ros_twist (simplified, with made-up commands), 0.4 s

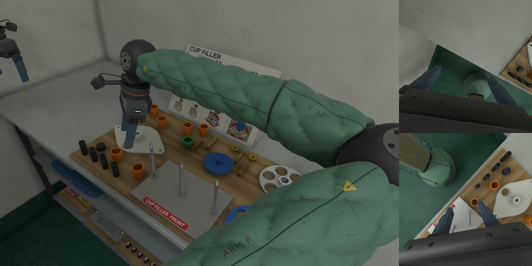R 612 -106 212, -17 20 -96, 76 65 0, 57. L 714 405 238, 0 0 -100, 0 -100 0, 110. Base. Camera 167 -450 647, 75 24 -62, 33 -94 4

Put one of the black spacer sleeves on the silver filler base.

right_twist: {linear: {x: 0.018, y: 0.137, z: -0.198}, angular: {x: 0.40, y: 0.16, z: -1.43}}
right_gripper: {position: 0.034}
left_twist: {linear: {x: -0.001, y: -0.001, z: 0.001}, angular: {x: 0.00, y: 0.00, z: 0.00}}
left_gripper: {position: 0.110}
cmd_vel: {linear: {x: 0.000, y: 0.000}, angular: {z: 0.000}}
